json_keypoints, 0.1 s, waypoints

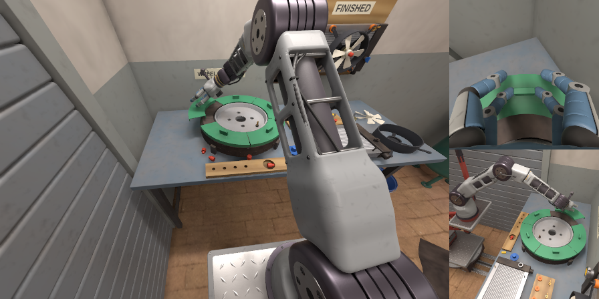R 1048 238 169, 27 71 -65, 93 -36 0, 56, tips 18 -36 147, 18 36 146, -18 25 151, -18 -25 150. Base. Camera 303 181 551, 69 -8 -72, -11 -99 0
{"arm": {"points": [1015.2, 153.1, 247.7, 1012.3, 251.5, 169.3, 1082.8, 224.2, 169.0], "thumb": [18.4, -35.8, 146.6], "index": [18.4, 35.7, 146.4], "middle": [-18.4, 25.3, 150.7], "ring": [-18.4, -25.3, 150.5]}, "base": [0.0, 0.0, 0.000]}

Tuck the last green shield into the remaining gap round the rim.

{"arm": {"points": [1012.0, 142.0, 245.6, 1004.8, 242.1, 169.6, 1076.9, 218.0, 169.1], "thumb": [18.4, -36.3, 147.0], "index": [18.4, 36.1, 146.7], "middle": [-18.4, 4.7, 145.2], "ring": [-18.4, -4.9, 145.2]}, "base": [-0.3, 0.0, 0.000]}
